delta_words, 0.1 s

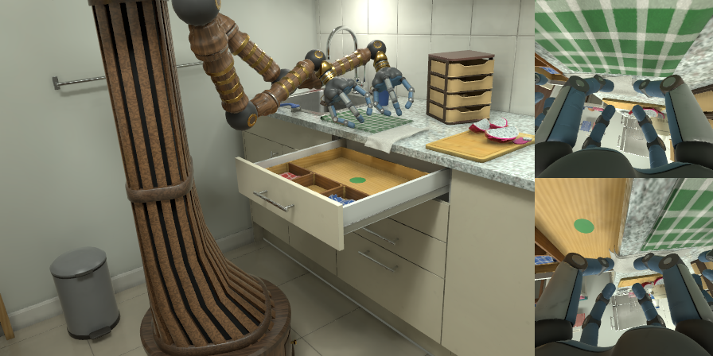R 312 434 1704, 51 75 -42, 82 -57 -1, 55, tips 0 -37 179, 37 0 179, 0 37 179, -37 0 179. L 482 435 1810, 16 75 -64, 35 57 75, 55, tips 0 37 179, 37 0 179, 0 -37 179, -37 0 179. Base. Camera 1413, -3 35 93, 100 8 0

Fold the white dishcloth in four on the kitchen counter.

R left 1 tipaway 0 open 2t500499500i500500500m500502500r500500500 L left 1 up 2 away 1 tipaway 0 open 1t500500500i500500500m500500500r500500500 B500500500
